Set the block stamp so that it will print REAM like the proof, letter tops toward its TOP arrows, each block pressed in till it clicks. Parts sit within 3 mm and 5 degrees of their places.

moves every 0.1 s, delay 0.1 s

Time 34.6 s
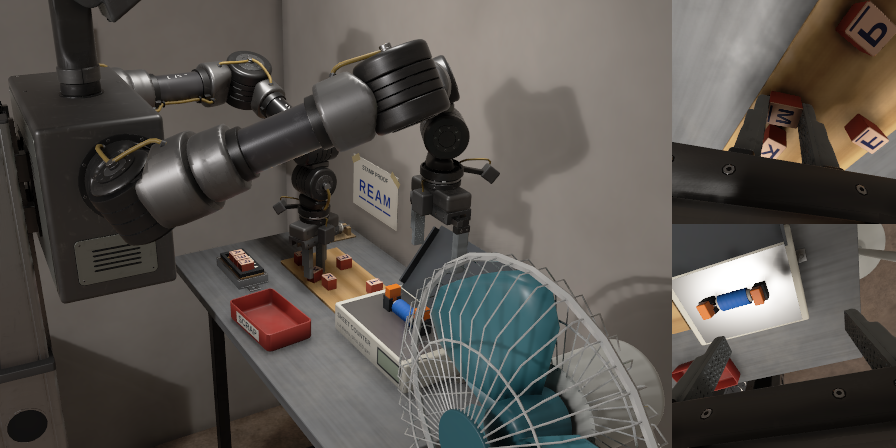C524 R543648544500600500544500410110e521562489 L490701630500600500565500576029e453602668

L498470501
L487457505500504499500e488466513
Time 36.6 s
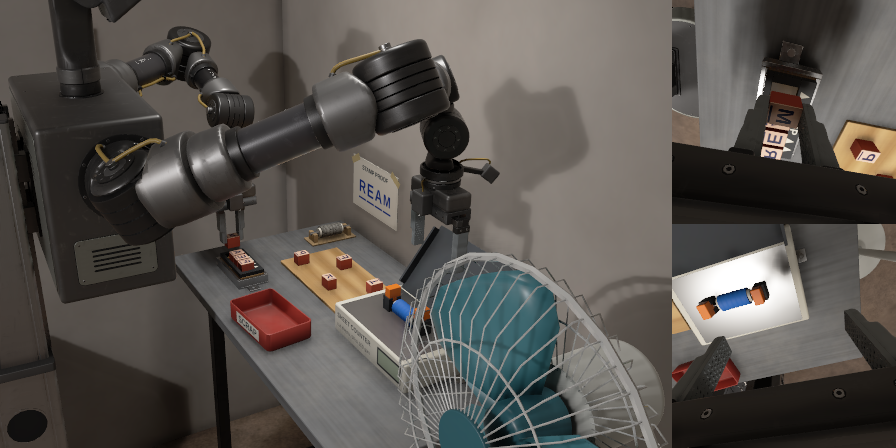C524 R543648544500600500544500410110e521562489 L443689649501600500588500548029e416594697

L500508500501500501500
L500511500
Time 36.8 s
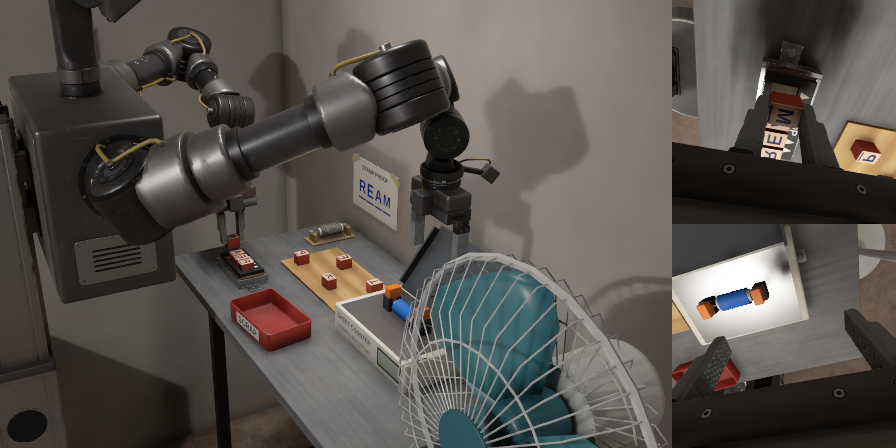C524 R543648544500600500544500410110e521562489 L443690649500600500588500548029e416595697

L500511500
L500510500
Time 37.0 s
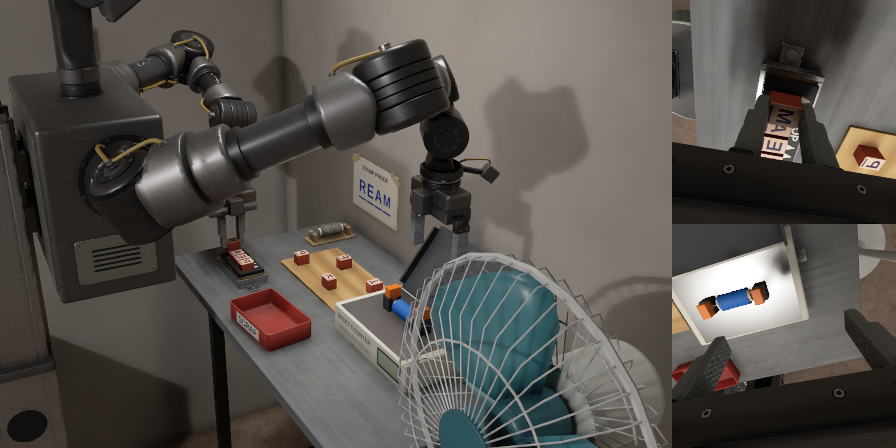C524 R543648544500600500544500410110e521562489 L443693649500600501588500548029e417597696

L499508500
L500507500
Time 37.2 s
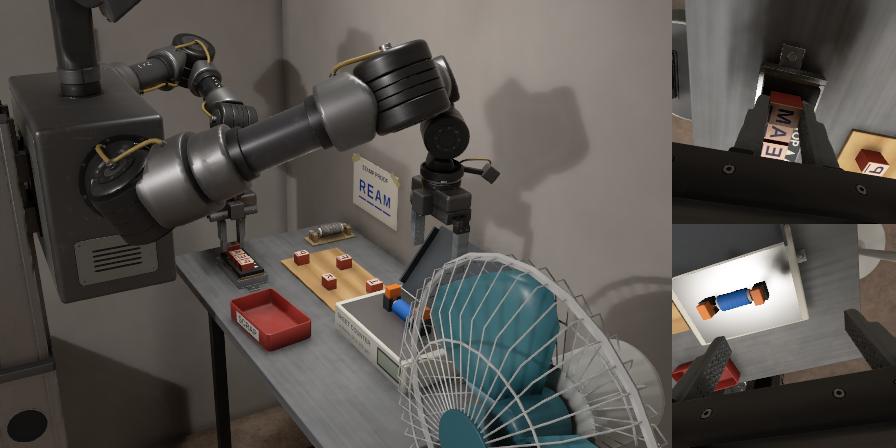C524 R543648544500600500544500410110e521562489 L443695649500600501588500548029e417598696

L500507500
L500505500
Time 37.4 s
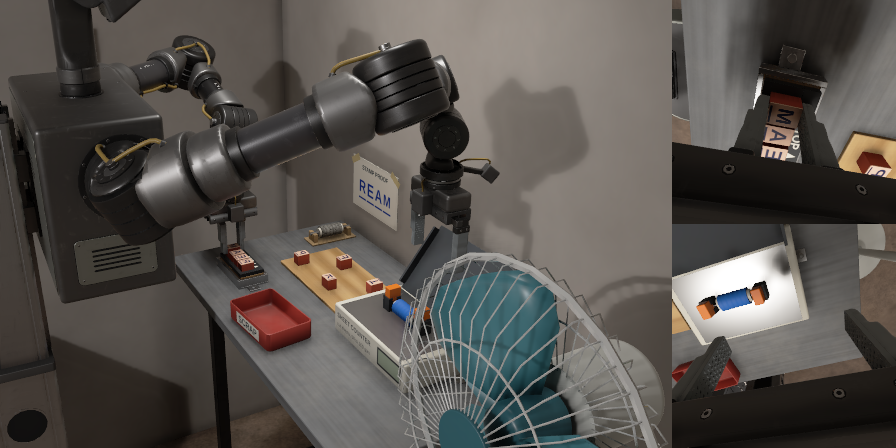C524 R543648544500600500544500410110e521562489 L443696649500600501588500548029e418599696

hold
hold
hold
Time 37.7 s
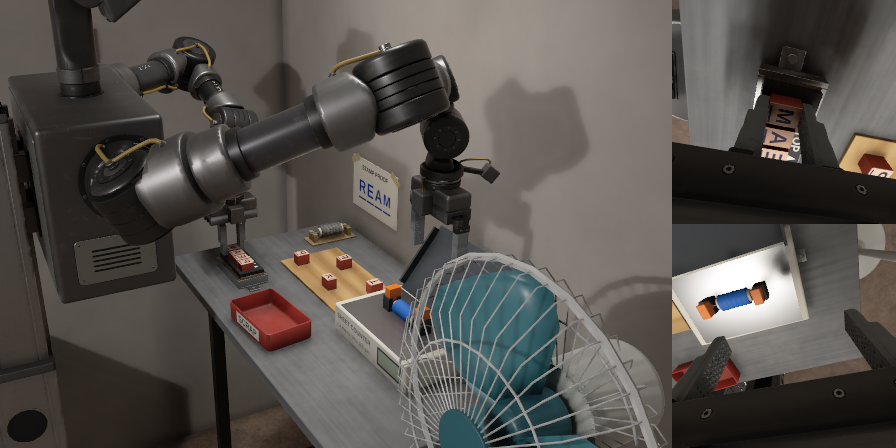C524 R543648544500600500544500410110e521562489 L443697649500600501588500548029e418600696

hold
L500505500
L500509500
L500511500
